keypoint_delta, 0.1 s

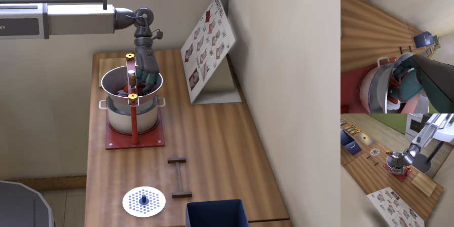R -96 1005 1585, -35 94 -7, 52 13 -84, 34, tips 15 23 122, 24 72 122, 6 73 123, -9 31 75, -18 31 67. Base. Camera 1142, 0 58 81, 100 0 0

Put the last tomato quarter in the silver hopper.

R500499500498499504503500496t500499500i500501501m500501500r500500501l500500502 B500500500
